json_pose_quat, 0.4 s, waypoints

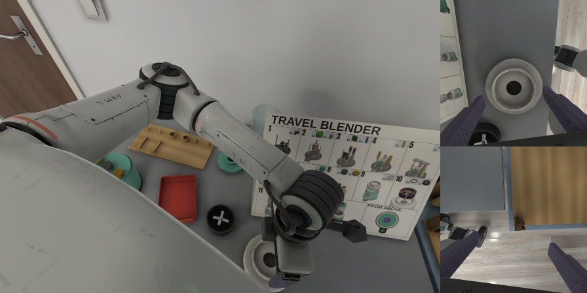R 329 -410 964, 0 0 -100, 18 -98 0, 128. L 309 27 842, -1 1 -100, -85 -52 0, 106. Base. Head 36 49. Camera 133 46 1358, 53 39 -75, 59 -81 0
{"right": {"position": [0.329, -0.410, 0.964], "rotation": [0.000, 0.996, 0.088, -0.001], "gripper": 0.128}, "left": {"position": [0.309, 0.027, 0.842], "rotation": [0.001, -0.871, 0.490, 0.004], "gripper": 0.106}, "base": [0.000, 0.000, 0.000], "head": [0.630, 0.855]}

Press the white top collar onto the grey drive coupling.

{"left": {"position": [0.309, 0.024, 0.838], "rotation": [-0.001, -0.872, 0.490, 0.000], "gripper": 0.110}}
